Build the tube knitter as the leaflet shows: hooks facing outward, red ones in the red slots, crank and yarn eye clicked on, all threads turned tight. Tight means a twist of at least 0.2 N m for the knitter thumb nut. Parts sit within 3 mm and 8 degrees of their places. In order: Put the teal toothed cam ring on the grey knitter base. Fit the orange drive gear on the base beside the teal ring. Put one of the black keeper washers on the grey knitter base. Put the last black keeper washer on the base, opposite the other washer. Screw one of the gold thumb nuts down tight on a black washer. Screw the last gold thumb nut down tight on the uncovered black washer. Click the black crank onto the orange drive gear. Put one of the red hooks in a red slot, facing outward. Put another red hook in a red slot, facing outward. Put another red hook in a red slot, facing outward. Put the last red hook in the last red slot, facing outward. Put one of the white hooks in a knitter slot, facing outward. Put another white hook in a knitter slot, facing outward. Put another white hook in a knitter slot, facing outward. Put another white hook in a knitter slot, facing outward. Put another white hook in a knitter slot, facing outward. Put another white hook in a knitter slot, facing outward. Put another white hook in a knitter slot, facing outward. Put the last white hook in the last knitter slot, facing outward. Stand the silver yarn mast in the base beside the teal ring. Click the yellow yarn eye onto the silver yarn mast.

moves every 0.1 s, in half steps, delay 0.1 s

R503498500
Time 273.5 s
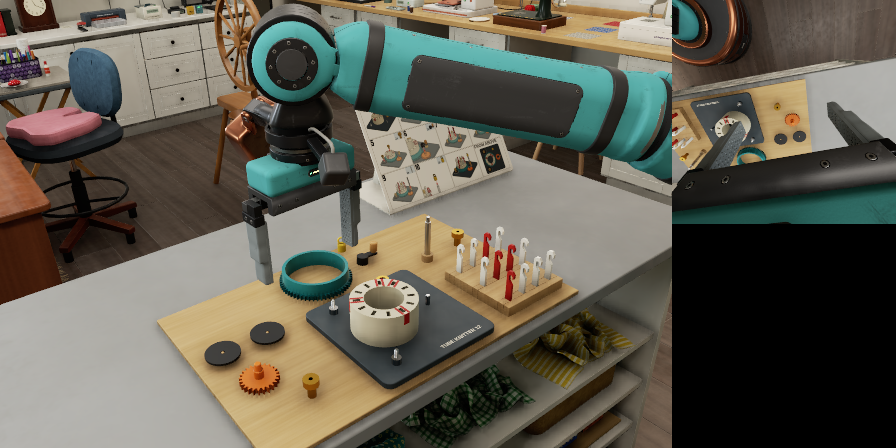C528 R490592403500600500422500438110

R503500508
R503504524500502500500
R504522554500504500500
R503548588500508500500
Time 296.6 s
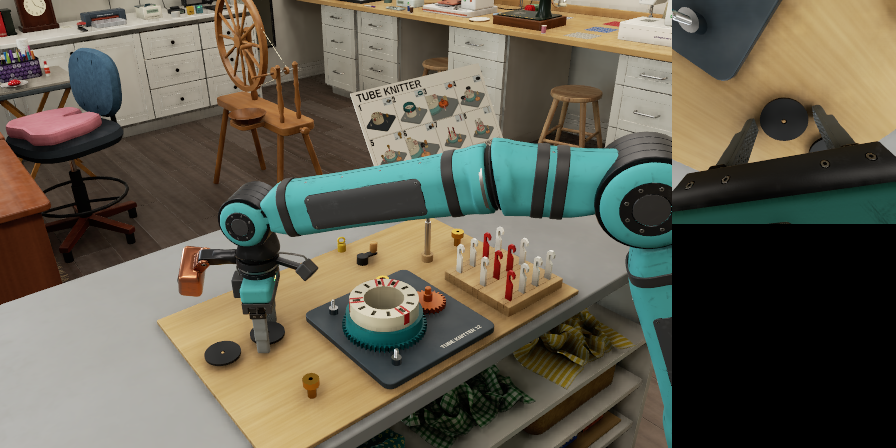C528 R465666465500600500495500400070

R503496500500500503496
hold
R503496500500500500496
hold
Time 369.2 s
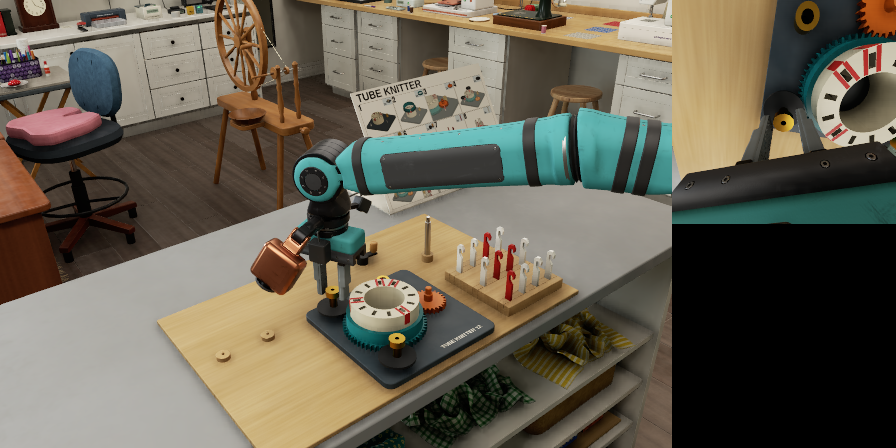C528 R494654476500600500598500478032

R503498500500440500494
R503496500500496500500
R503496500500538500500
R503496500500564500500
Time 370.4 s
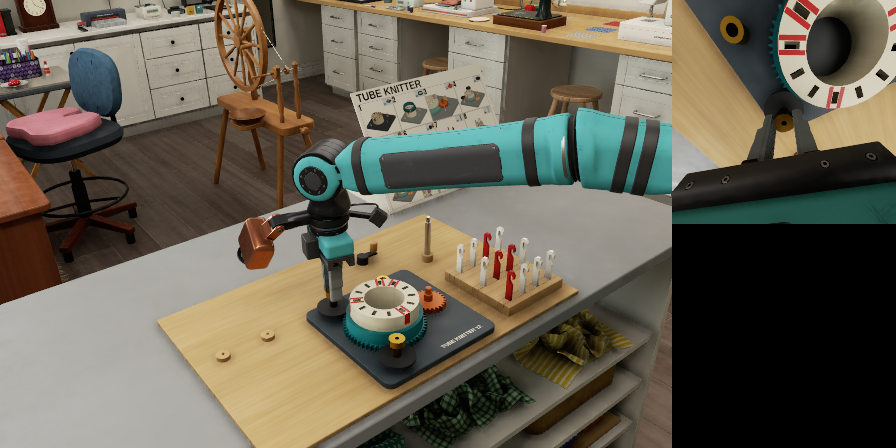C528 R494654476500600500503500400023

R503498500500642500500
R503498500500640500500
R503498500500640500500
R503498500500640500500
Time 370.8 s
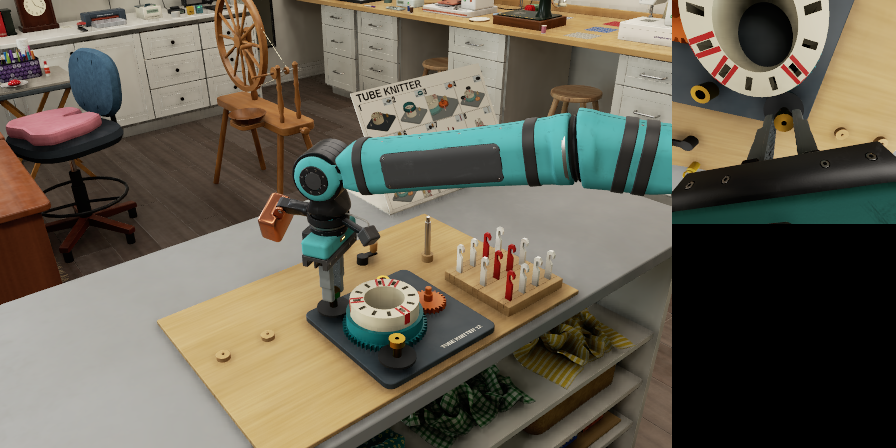C528 R494654476500600500430500429023

R503498500500642500500
R503498500500642500500
R503498500500642500500
R504498501500640500500
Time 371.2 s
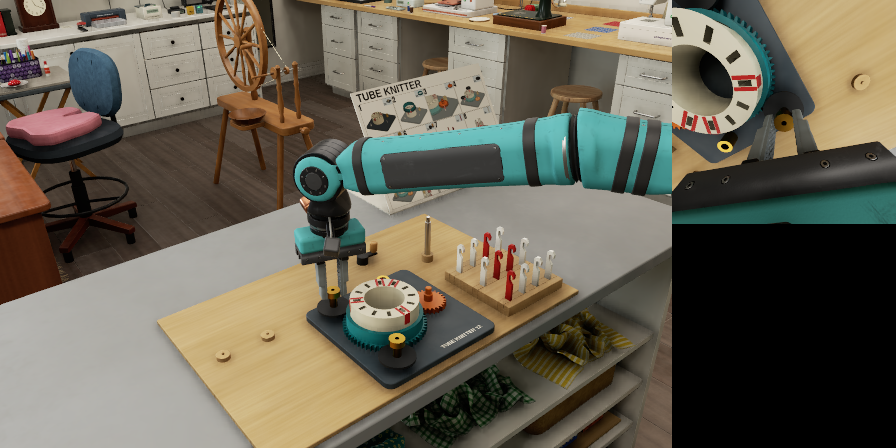C528 R494654476500600500400500492023

R504498501500640500500
R504498501500640500500
R504498501498642499500
R504498501498642499500
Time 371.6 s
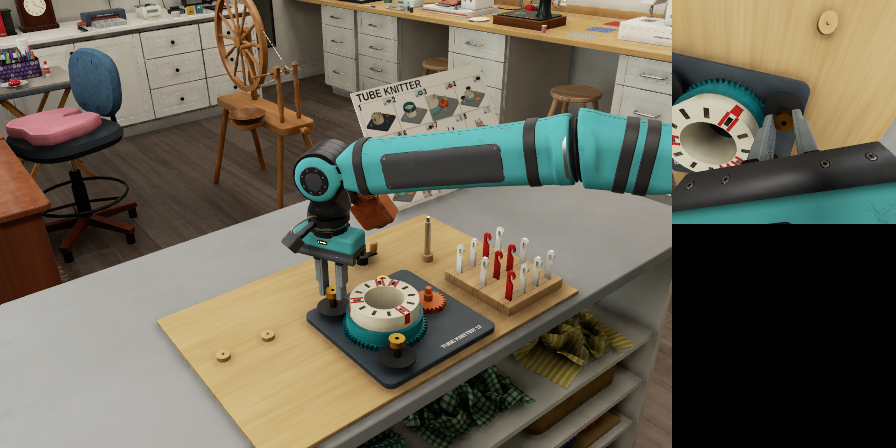C528 R494654476499600500432500573023

R504498501498642499500
R504498501498642499500
R506498500498638499500
R506498500498604499500
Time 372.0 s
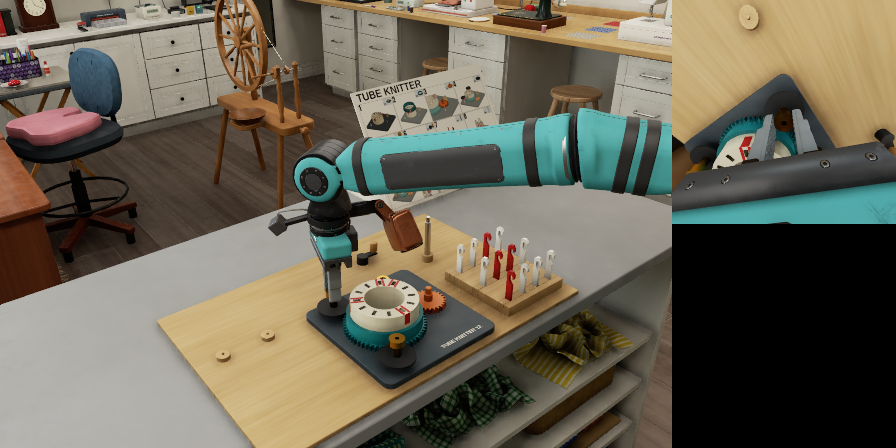C528 R494654476500600500496500600023

R506498500498560499500
hold
hold
hold
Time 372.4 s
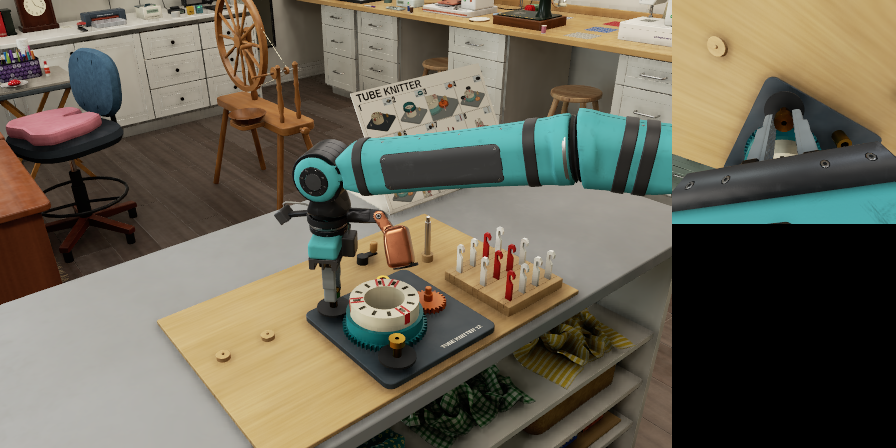C528 R494654476500600500522500598023

hold
R506498500500456500510
R506498500500410500509
R503498500500374500500
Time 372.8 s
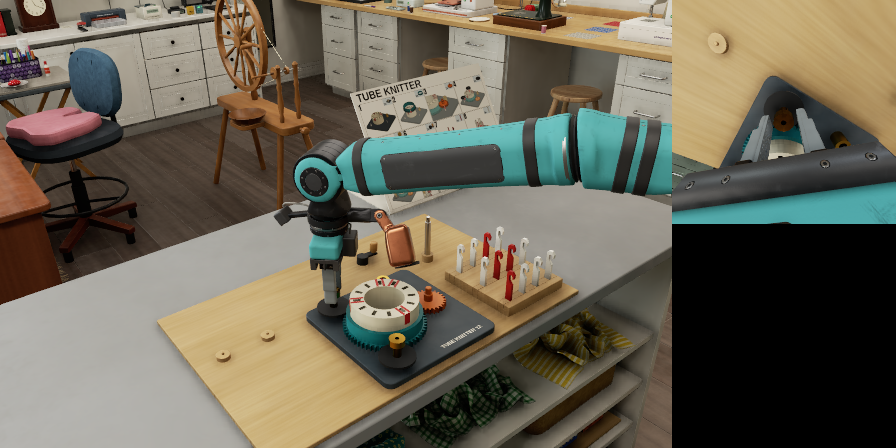C528 R494654476500600500494500600032

R501498498500362500500
R501498498500360500500
R503496500500358500500
R503496500500358500500
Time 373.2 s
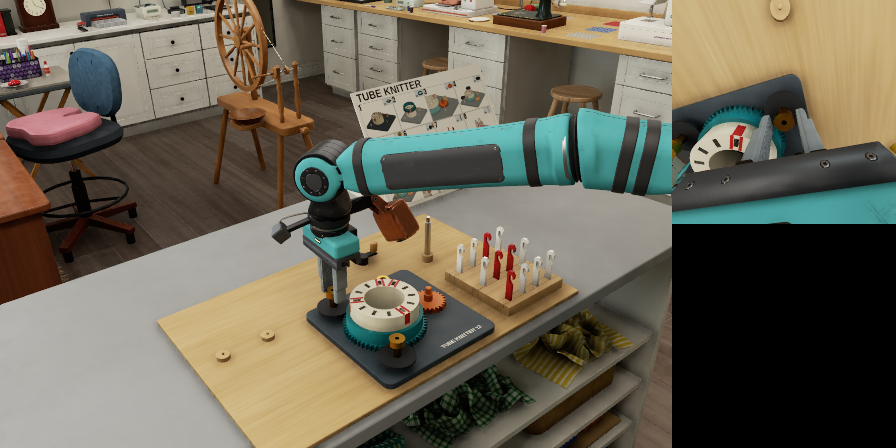C528 R494654476500600500424500565032

R503496500500358500500
R503498500502358501500
R503498500502360501500
R503498500502360501500
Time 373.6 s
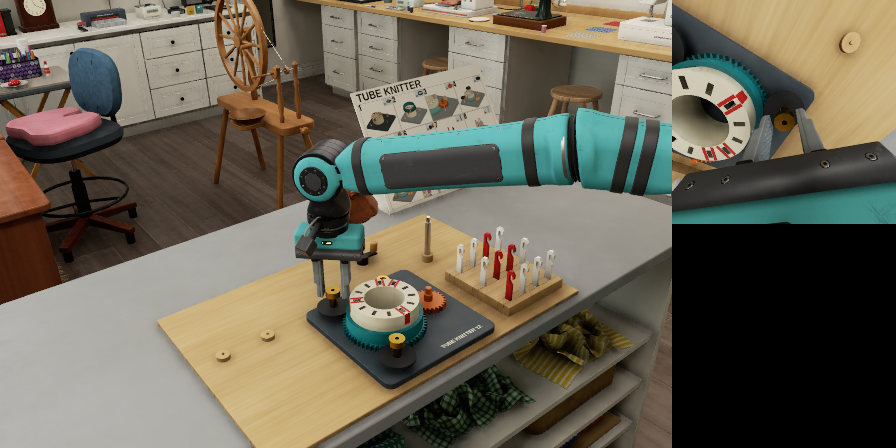C528 R494654476500600500401500490032

R503496500500360500500
R503496500500358500500
R503496500499358502500
R503498500499358502500
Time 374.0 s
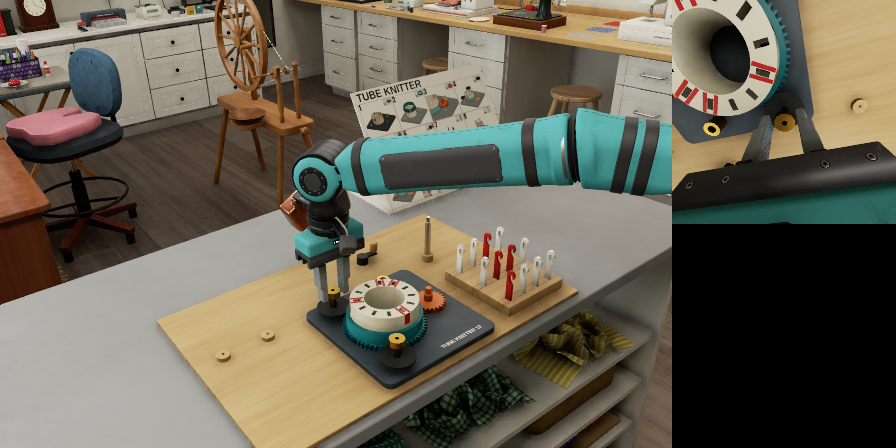C528 R494654476501600500439500421032

R503498500499360502500
R503498500499360502500
R503496500499360502500
R503496500499360502500
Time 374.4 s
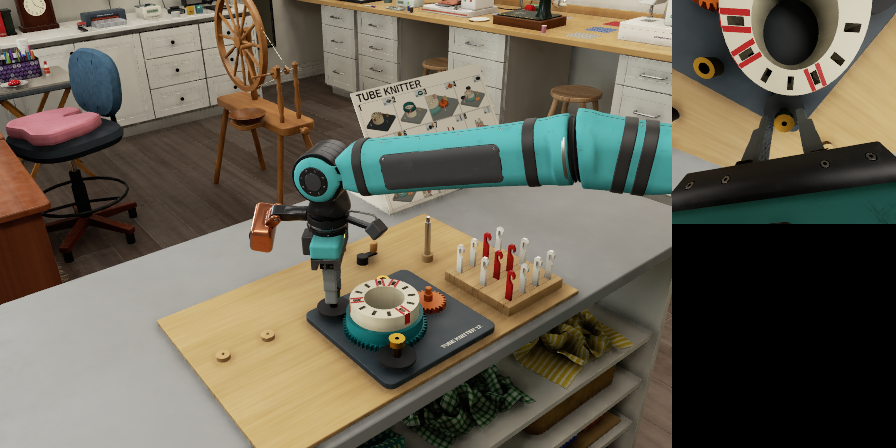C528 R494654476500600500504500400032

R503496500500358500500
R503498500500358500500
R501498498500358500500
R503498500499360502500
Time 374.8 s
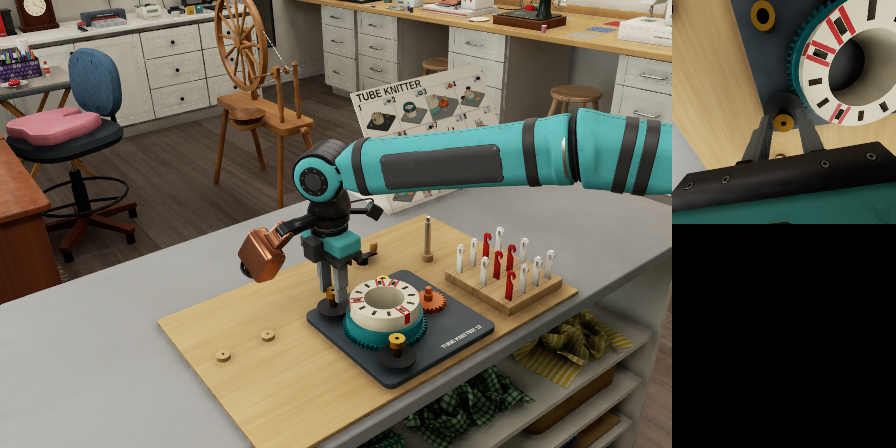C528 R494654476500600500575500434032

R503496500499362502500
R503496500500396500500
R503496500500440500468
R501498498500512500500
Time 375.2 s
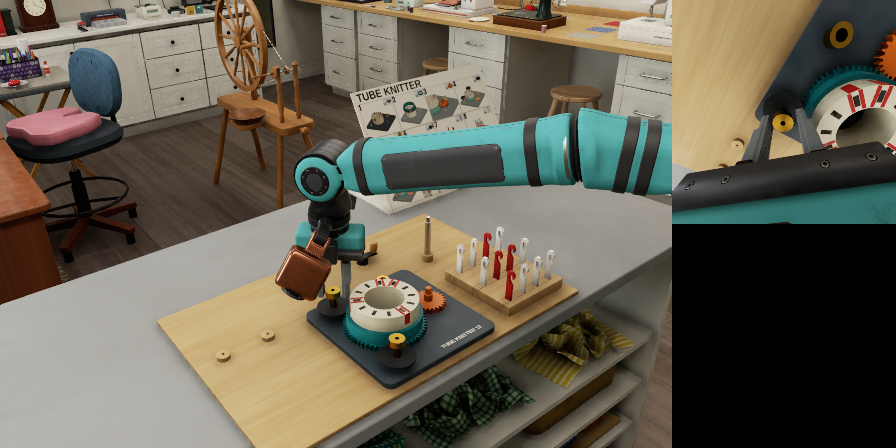C528 R494654476500600500600500494023

R503498500500574500500
R504498501500618500500
R504498501500638500500
R504498501500642500500
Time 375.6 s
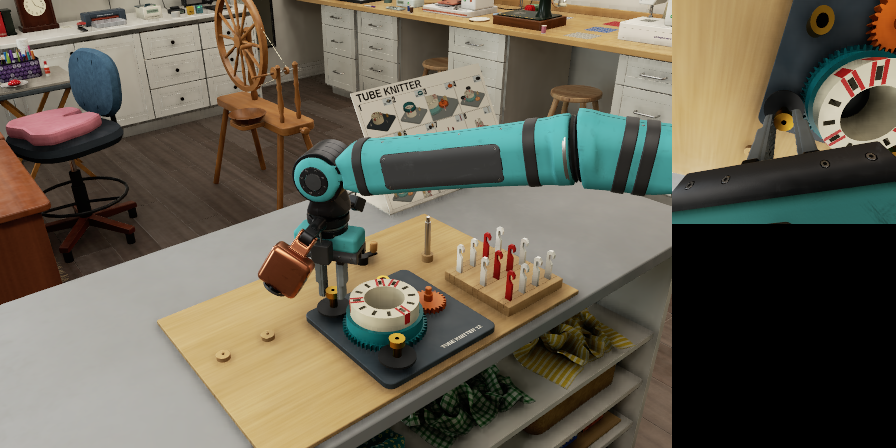C528 R494654476500600500584500445023

R504498501500644500500
R504498501500644500500
R504498501500644500500
R506498500500644500500
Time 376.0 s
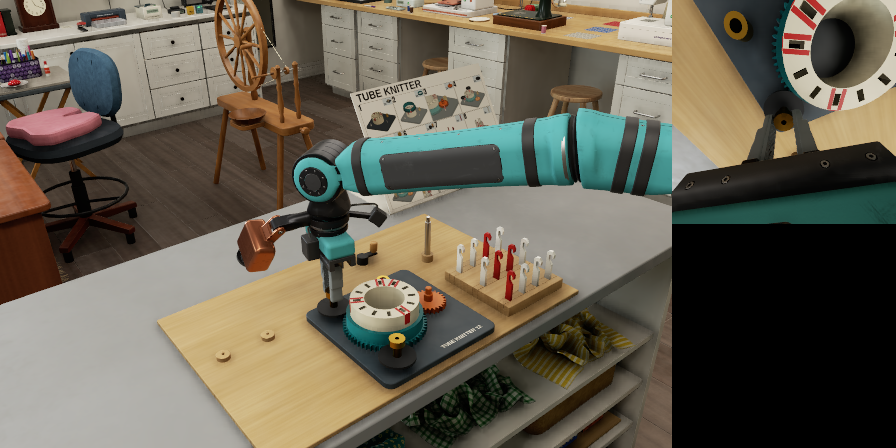C528 R494654476500600500508500400023

R506498500500642500500
R506498500500642500500
R506498500500644500500
R504498498500644500500
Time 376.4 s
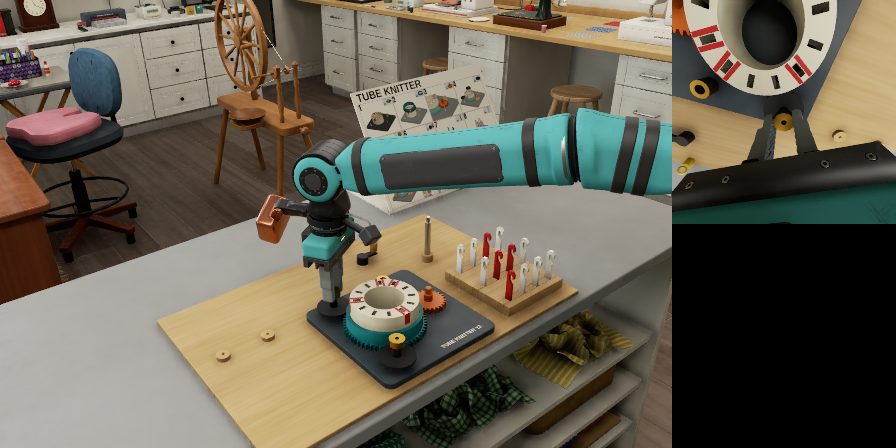C528 R494654476500600500433500425023

R504498498500644500500
R504498498500642500500
R504498498500644500500
R504498498500644500500
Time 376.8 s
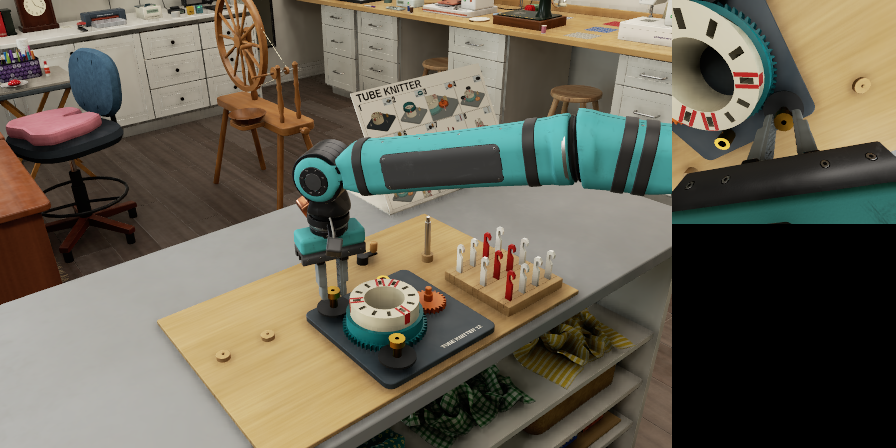C528 R494654476500600500400500497023

R504498498500644500500
R504498498500642500500
R504498498500642500500
R503498500500640500500
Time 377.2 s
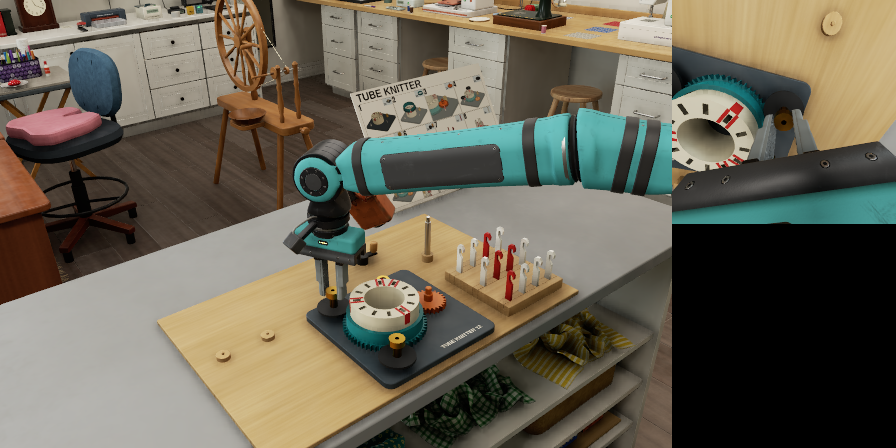C528 R494654476500600500428500569023

R503498500500608500500
R503498500500566500500
hold
hold
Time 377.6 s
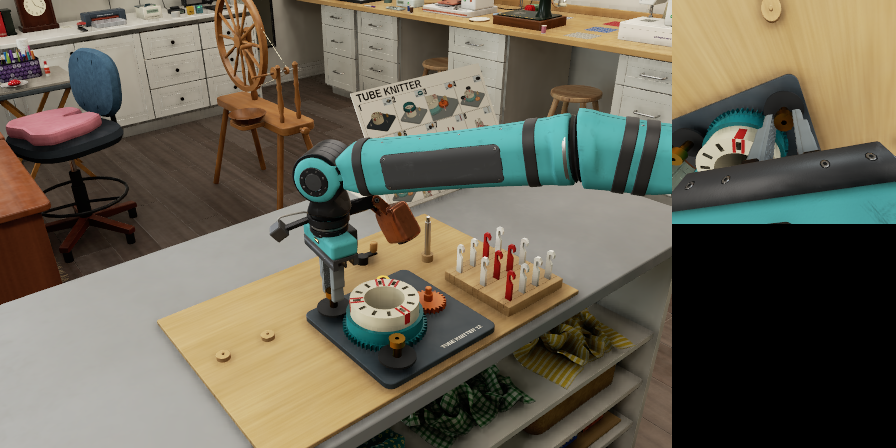C528 R494654476500600500457500590023

hold
hold
R503498500500504500511
hold
hold
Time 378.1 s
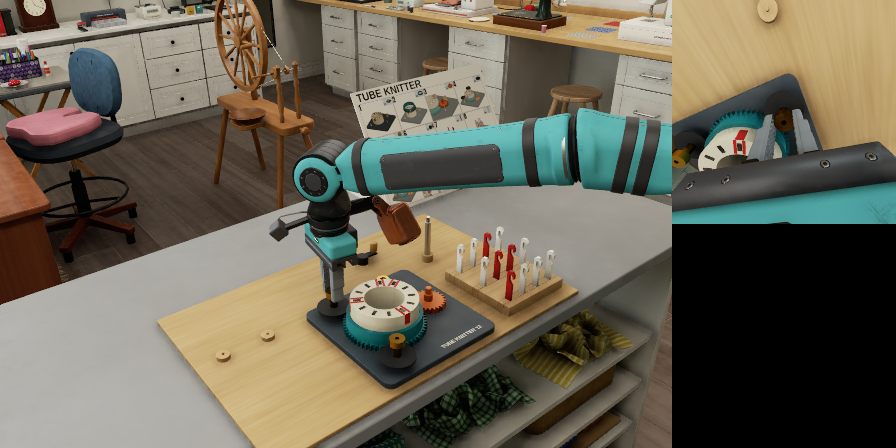C528 R494654476500600500458500591033

hold
R503492500
R503482500
R503472500499496502500
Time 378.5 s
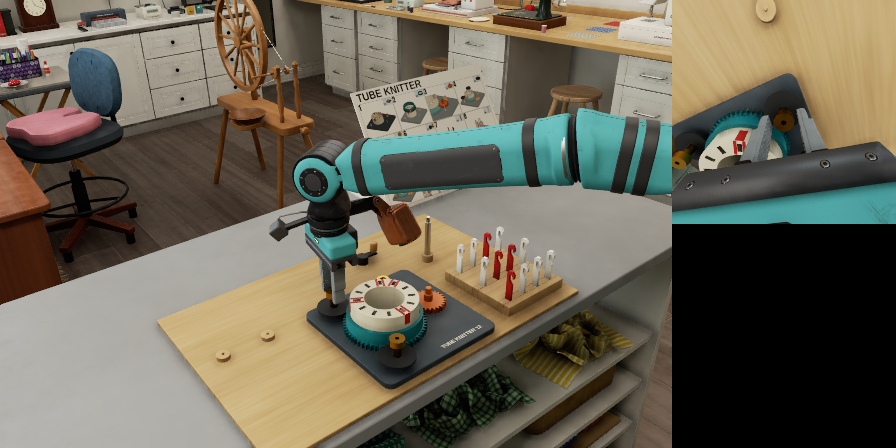C528 R494654476500600500459500591034

R505472504499484502500
R508476512500464500500
R512482529500432500500
R517486544500404500500
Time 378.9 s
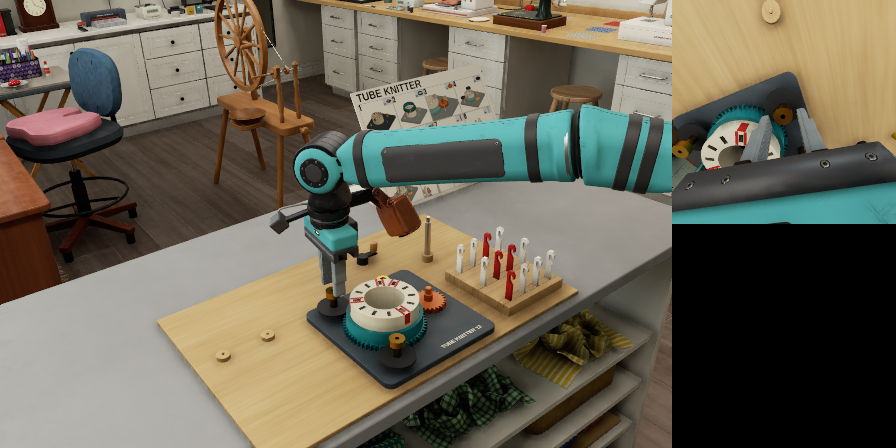C528 R495650478500600500444500583034

R521492558500384500500
R524496566500376500509
R526500571502372501500
R528500572502372501500
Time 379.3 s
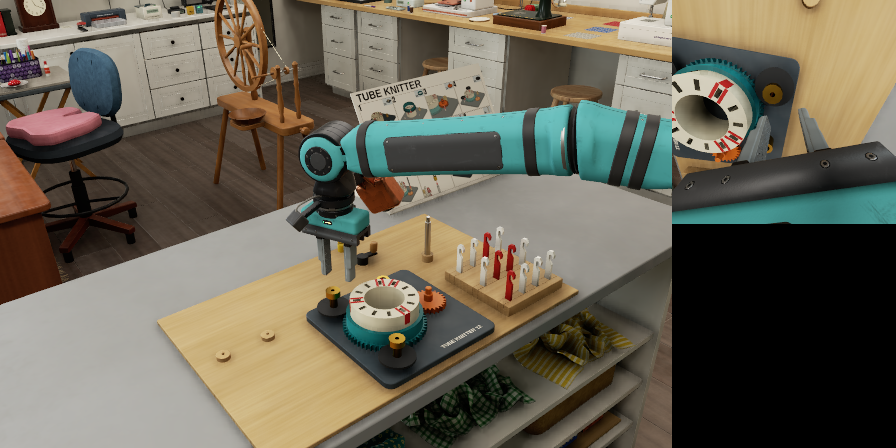C528 R497649487500600499407501537043

R528500572502372501500
R526498571502372501500
R525500572500372500500
R525500572500372500500
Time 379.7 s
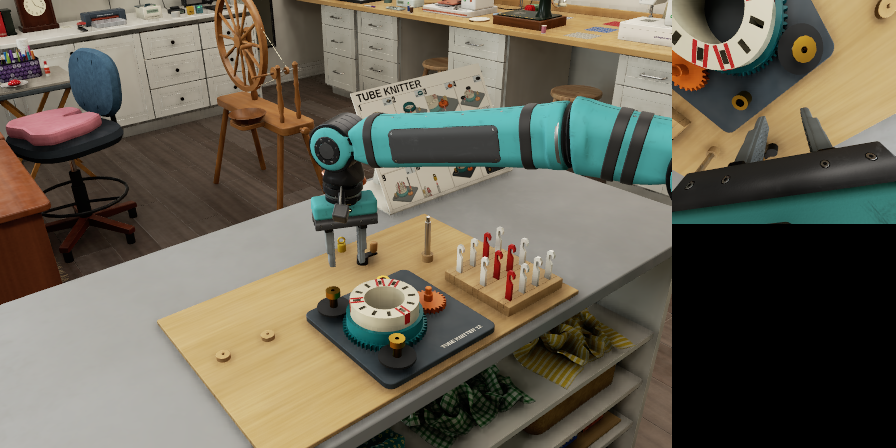C528 R501650499500600500406500466043

R526500573500372500500
R526500571500372503500
R527500569500376503500
R526502565502380501500
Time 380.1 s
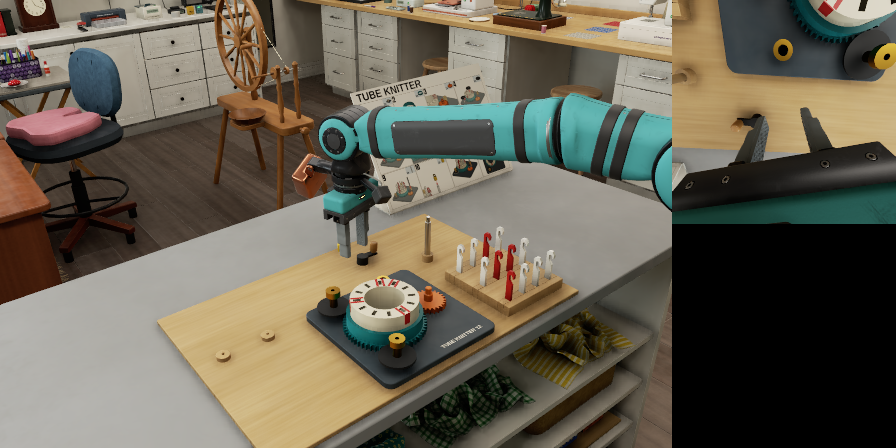C528 R506650512500600500461500408043

R522504559500388500500
R518508550500394500500
R515516540500402500500
R512520529500410500500
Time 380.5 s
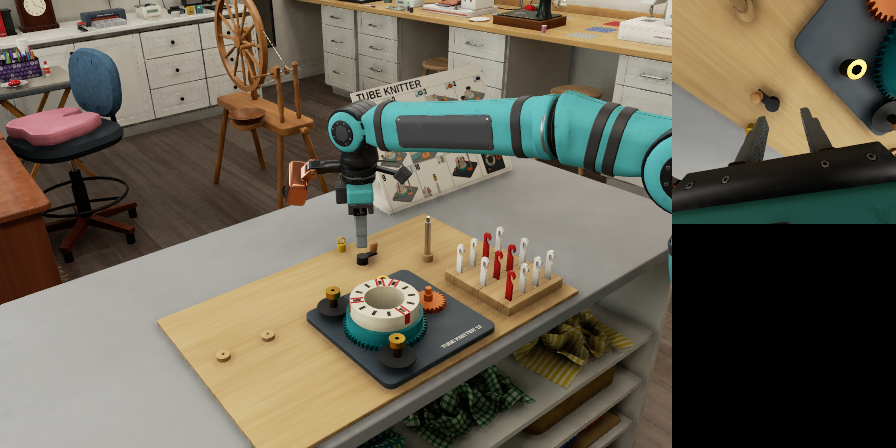C528 R509652521500600500522500402043

R508522518500426500500
R506518511500446500500
R503512505500468500500
hold
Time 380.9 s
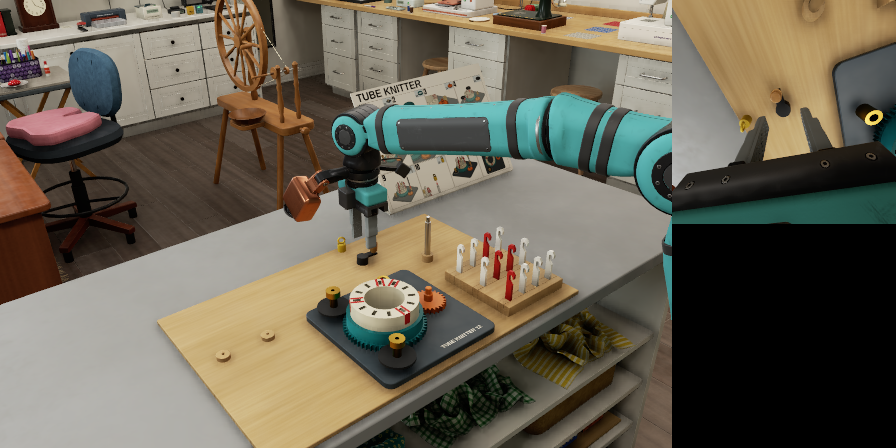C528 R510655523500600500555500416043

hold
hold
hold
R500516497499500504500
R497536495496498507500
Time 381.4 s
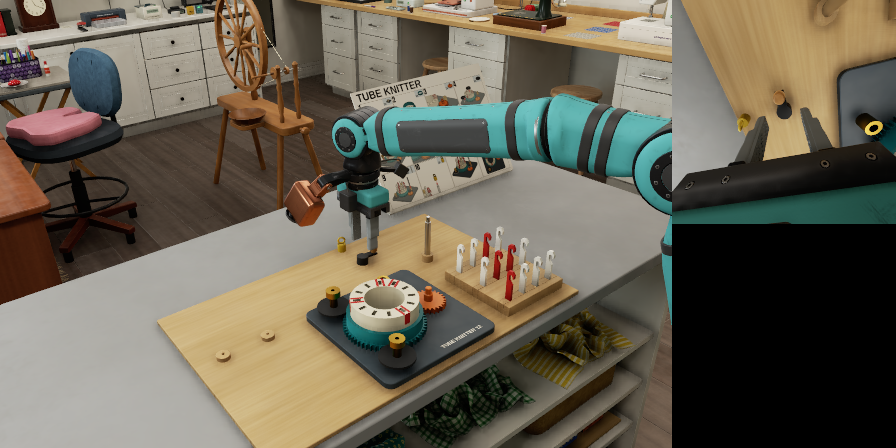C528 R510656524500600500557500418043

R497550495494498510500
R495550496494500510500
R497538497
R498522499499500504460
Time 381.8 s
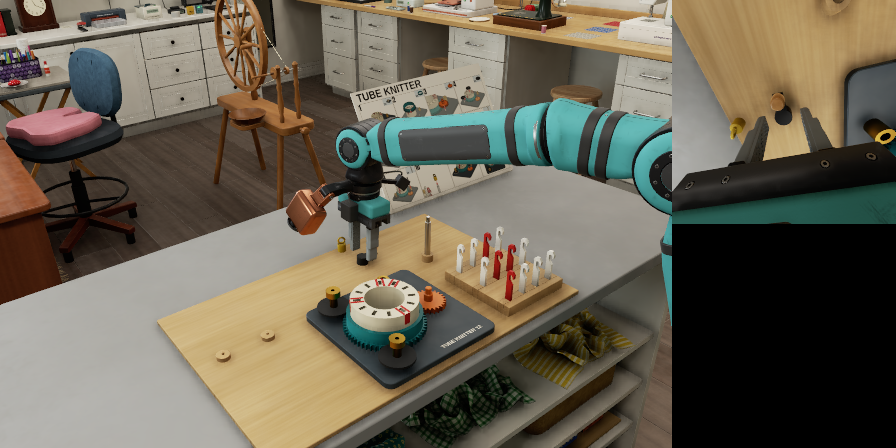C528 R509664523495600496557500418043

R500508497499500502460
R501502498499500502465
hold
R501496498500500500500
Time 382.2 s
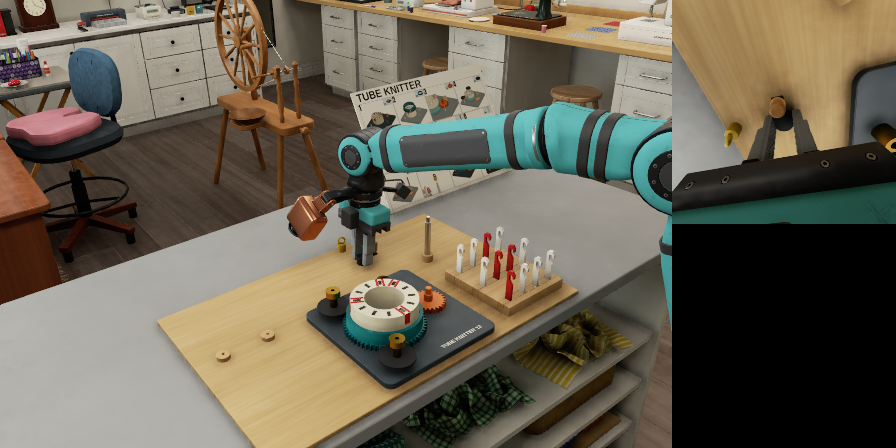C528 R508666523494600496557500418023

R501482498503500497500
R504466495505500494500
R516450479506498490500
R529442454506496490500
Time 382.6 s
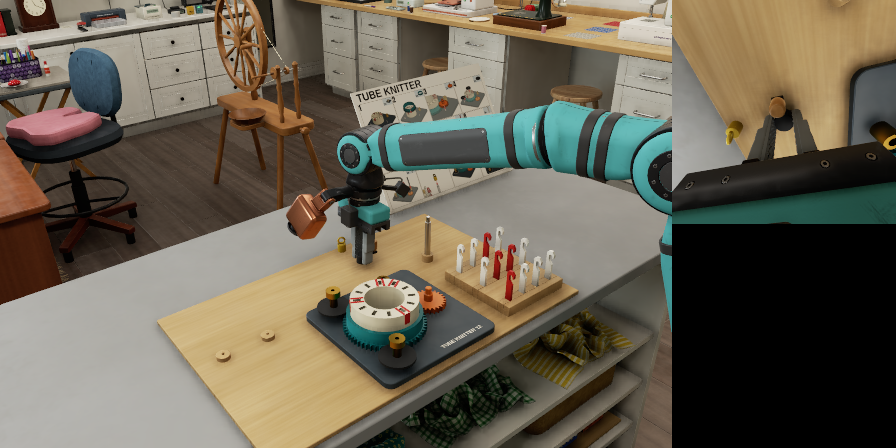C528 R509662522497600498557500418023

R551446420505492494500
R569454393503490497500
R584464374501490498500
R586470368498490499500
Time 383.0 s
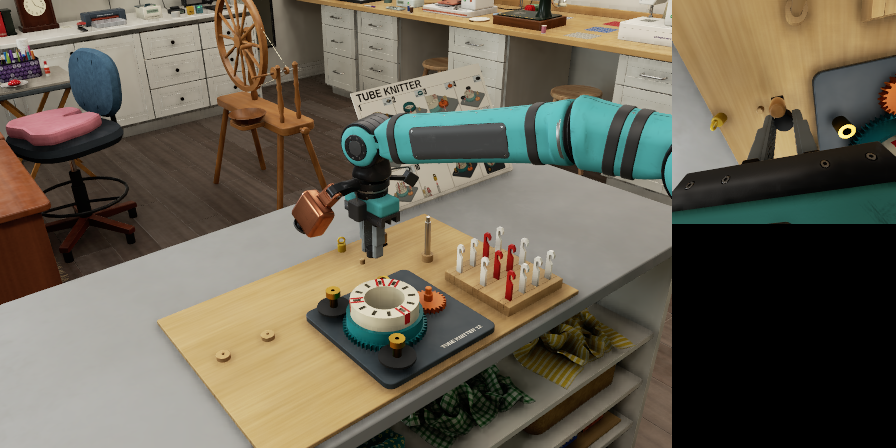C528 R516655510500600500561500421023

R581478377498490499500
R572482390497490500500
R562486408500492500500
R551490423500494500500
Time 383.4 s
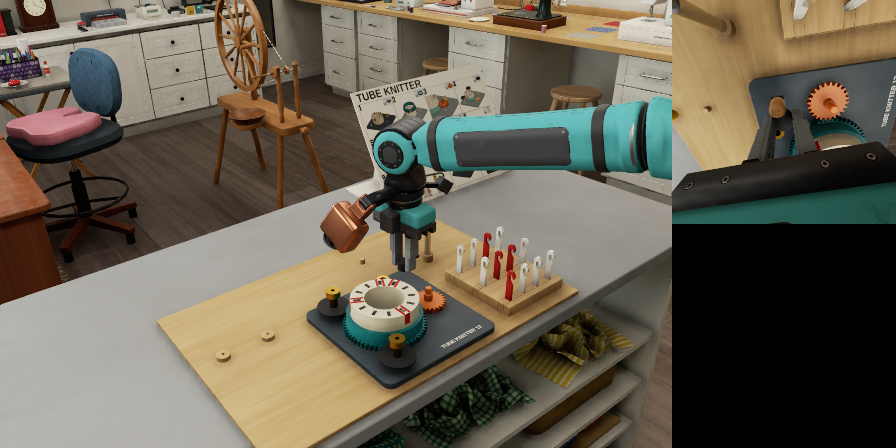C528 R530651488500600500566500425023

R540496439500496500500
R530502457
R517504475
hold
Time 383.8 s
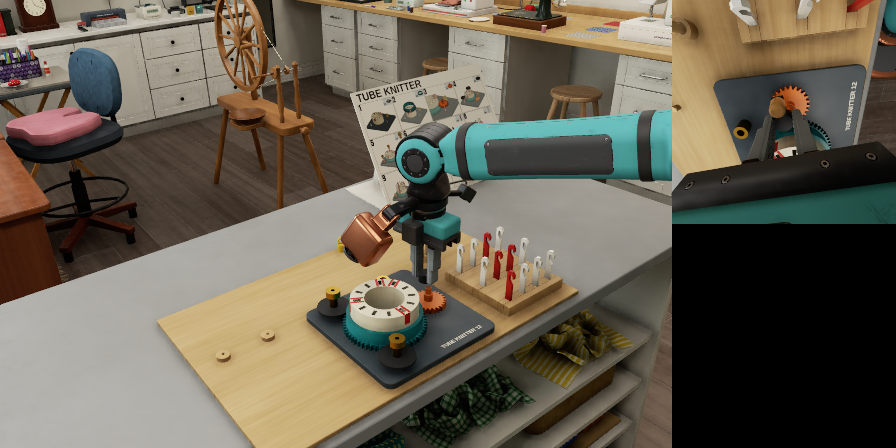C528 R535651480500600500567500426023

hold
R501498498500498500500
hold
hold
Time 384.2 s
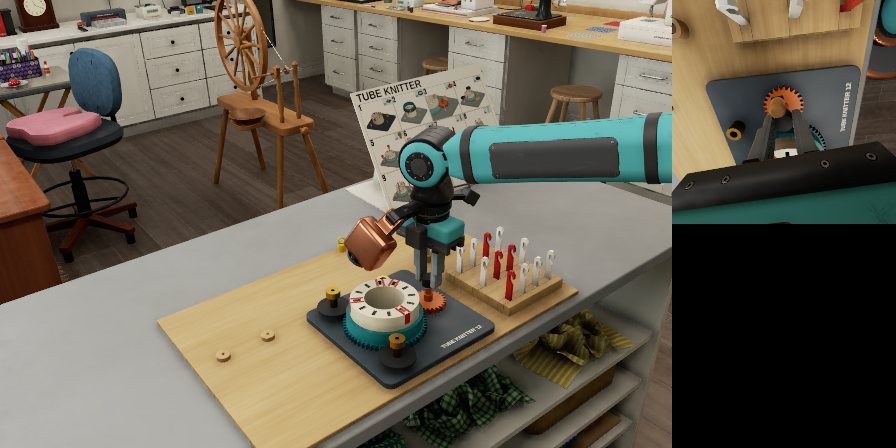C528 R536652479500600500567500426023

R503496500
R503500500
R503504500
R503512500
R503520500
R503524500
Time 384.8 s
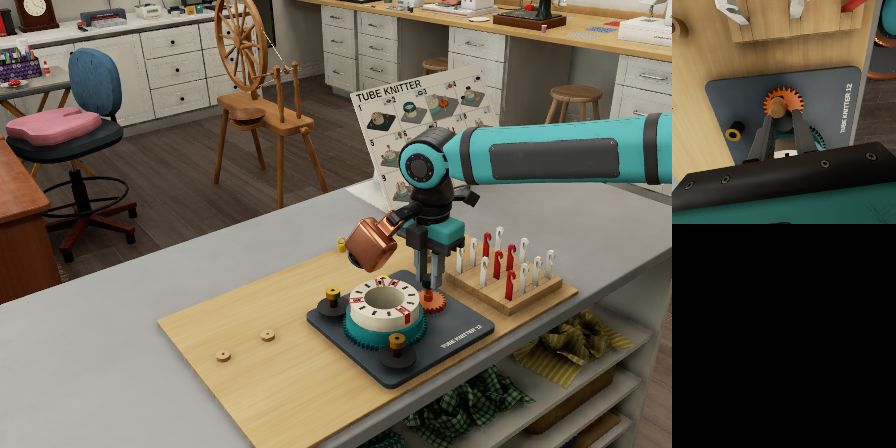C528 R536653479500600500568500426023

R503528500
R501526498
R501522498
R501520498
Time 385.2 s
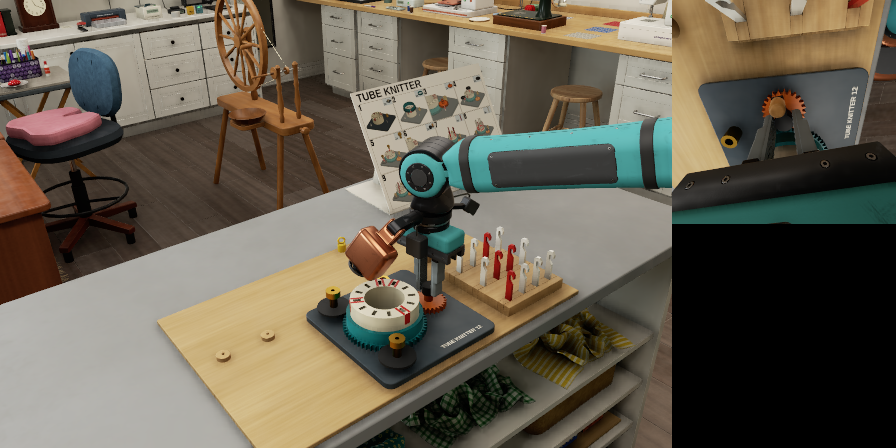C528 R536656479500600500568500426023

hold
R501514498
R501502498
R501494498
R501490498
R501488498
hold
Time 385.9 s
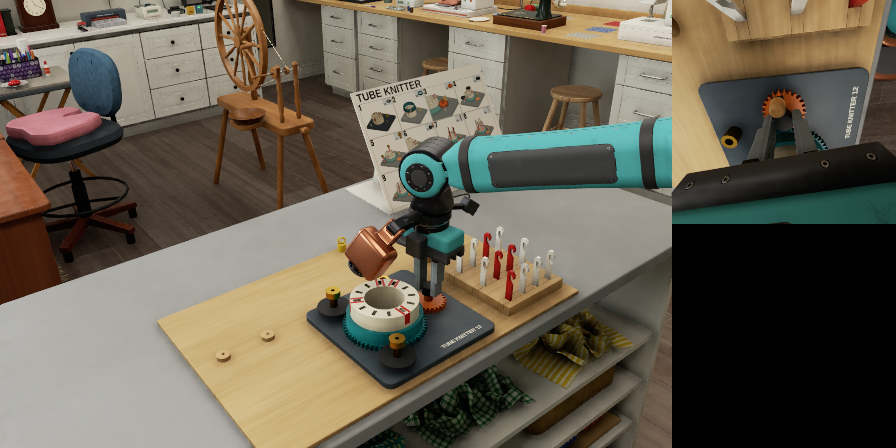C528 R536656479500600500568500426023

hold
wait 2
R503500500
R503504500
R503506500
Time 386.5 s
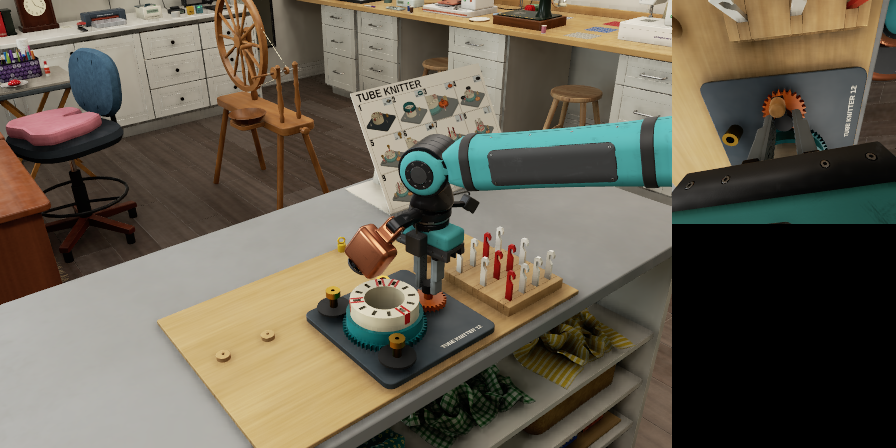C528 R536655479500600500568500426023

R501506498500500500513
hold
hold
hold
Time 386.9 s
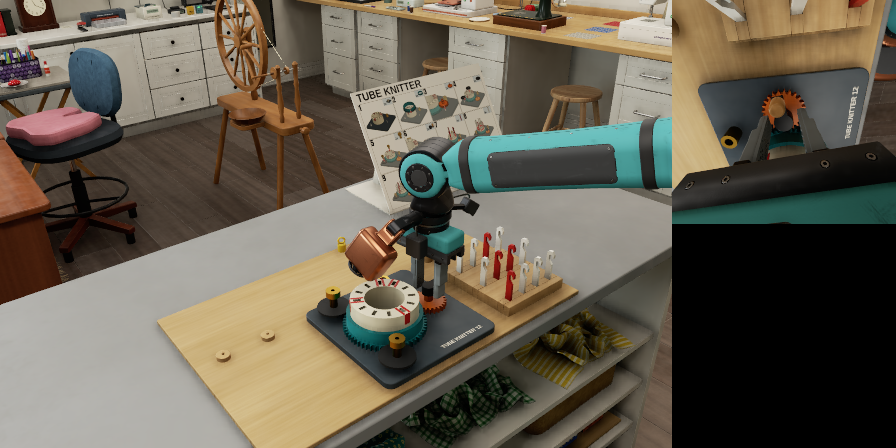C528 R536656479500600500568500426036

R503496500
R503486500
R503474500
R501464498499508502500
R501458498500520500500
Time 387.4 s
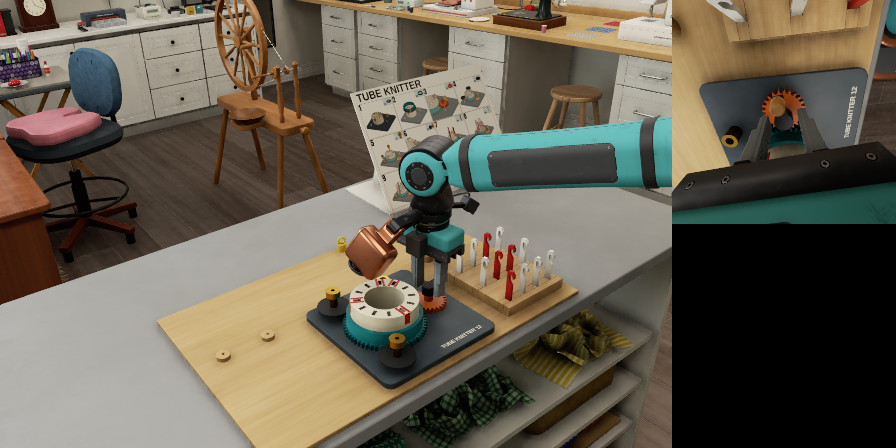C528 R536654480500600500568500426036

R504446498500544500500
R511434499500568500500
R531440498500588500500
R558456497500598500483
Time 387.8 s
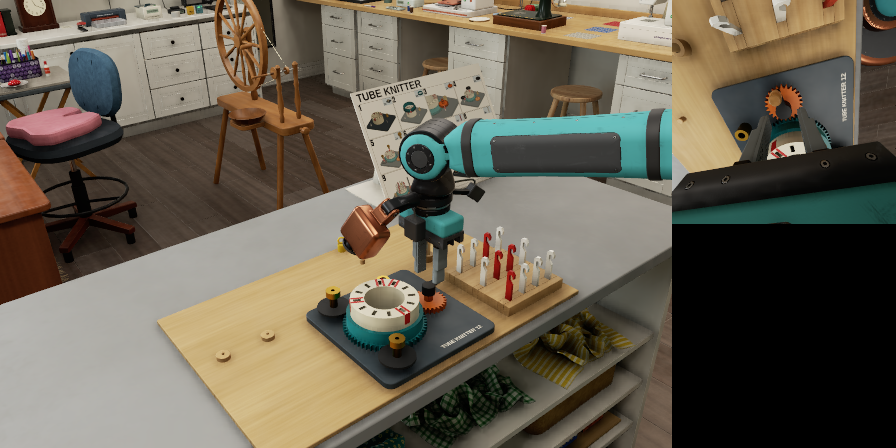C528 R537646479500600500546500411036

R586478496500608500500
R612492494500618500500
R626500493500624500500
R628502493500624500500
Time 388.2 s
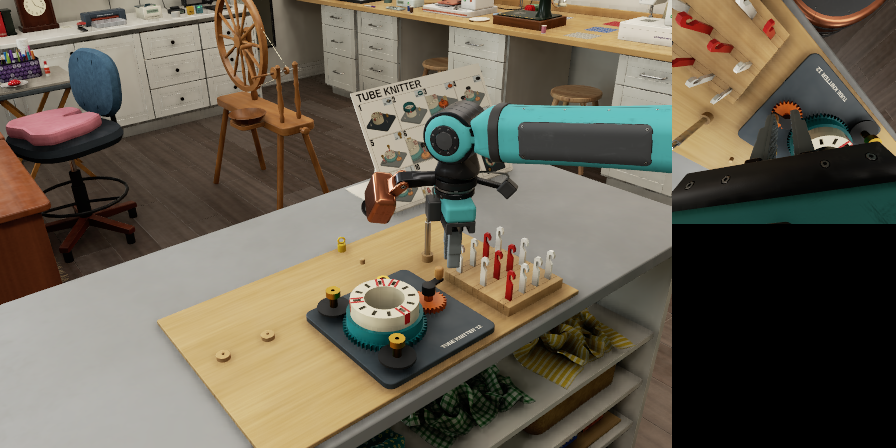C528 R553642479499600499476499403019

R614506494501614498500
R596508496501600498500
R566512497501574498500
R540512497501550498500
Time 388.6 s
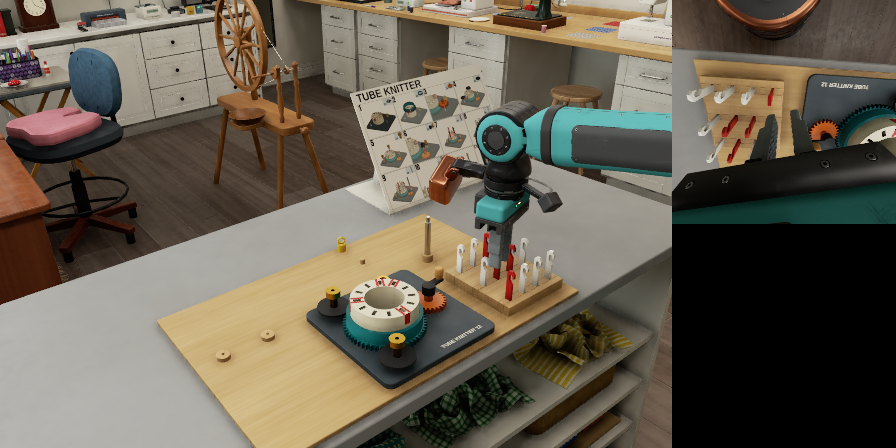C528 R570643478499600500425499433019

R518510497501528498500
hold
hold
hold
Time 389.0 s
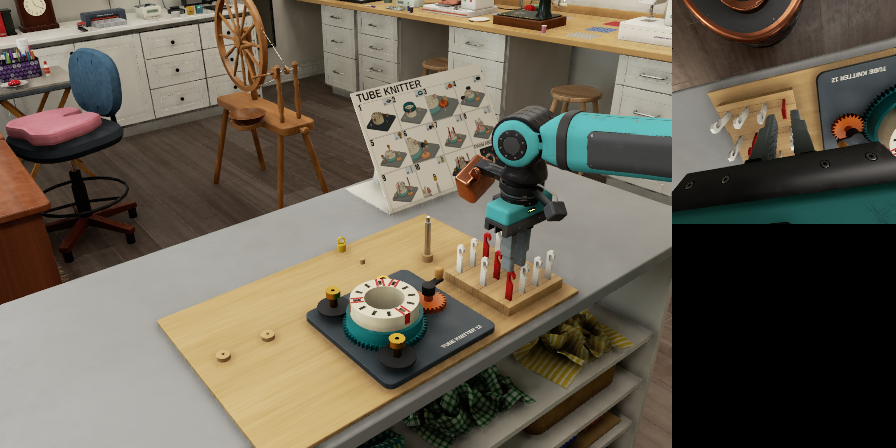C528 R572645478500600500418500443019

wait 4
R500498497
hold
hold
hold
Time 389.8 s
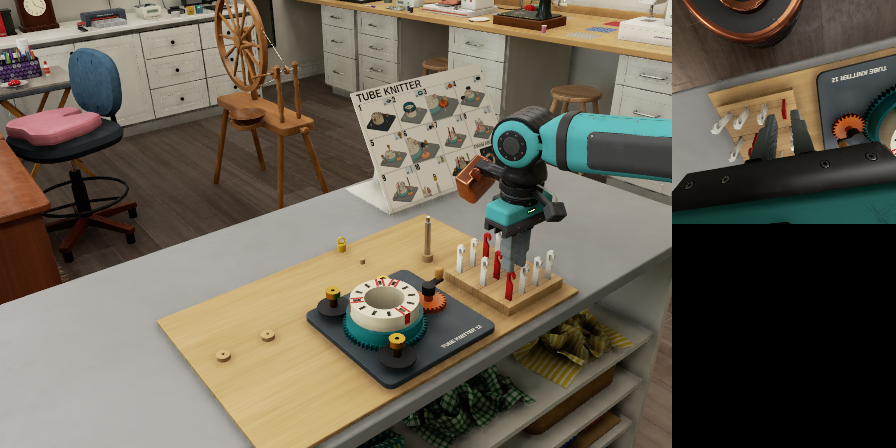C528 R572645478500600500418500443019

R500510500
R502522501
R502530501
R503530500
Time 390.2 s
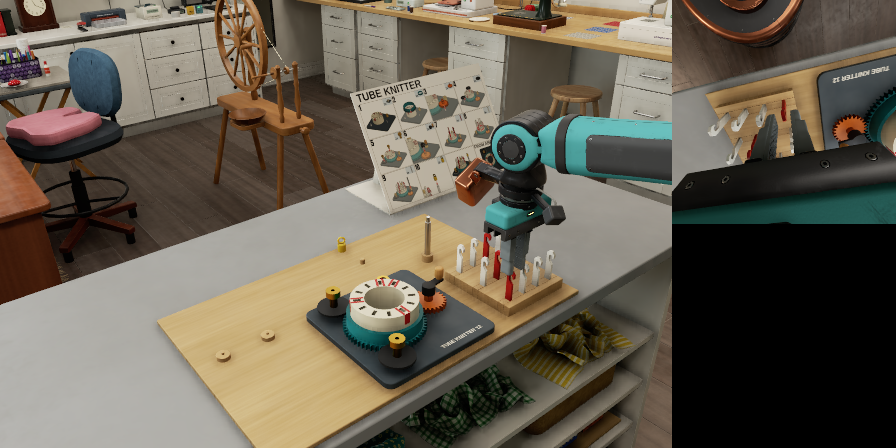C528 R572648478500600500418500443019

R501524498
R501514498500500500481
hold
hold
